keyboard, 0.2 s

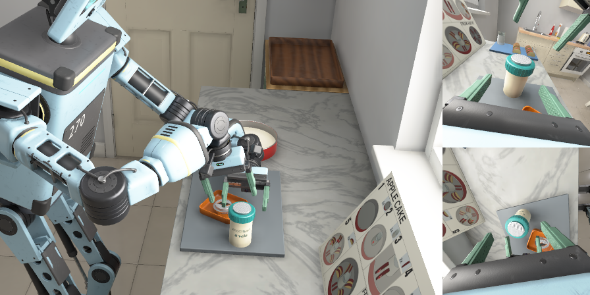R 55 861 1195, 30 96 -2, -95 30 10, 100. L 93 952 1275, -11 26 -96, -99 0 12, 100. Camera 1045, 2 52 85, 100 -3 0

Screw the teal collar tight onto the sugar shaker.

R> a19 r12 s11 k1 l11 L> d3 r18 w23 i5 l1
